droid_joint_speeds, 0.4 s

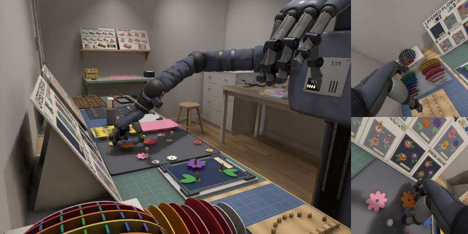R joints 85 51 -102 83 57 -49 56, 661 -329 19, 0 0 -100, 99 -15 0, 25, tips 16 19 107, 16 75 107, 6 44 74, -9 40 66, -21 39 59. L joints 77 33 -35 103 51 -116 40, 563 206 315, 0 0 -100, -100 0 0, 96, tips 15 12 123, 21 -106 124, 4 -106 125, -13 -107 122, -28 -104 102. Torso joints 642. Base. Camera 896 445 345, -46 -85 -26, -88 48 2

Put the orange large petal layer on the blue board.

[0.20, 0.08, -0.01, 0.48, 0.02, -0.19, 0.03, 0.90, 0.000, 0.000, 0.000, 0.000, 0.000, 0.000, 0.002, 0.000, -0.012, 0.000, 0.000, -0.011, 0.000, 0.000, -0.005, 0.02, -0.01, 0.00, -0.02, 0.00, -0.01, -0.01, 0.00, 0.000, 0.000, 0.000, 0.000, 0.000, 0.000, 0.000, 0.000, 0.000, 0.000, 0.000, 0.000, 0.000, 0.000, 0.000, -0.007, 0.000, 0.000, 0.000]
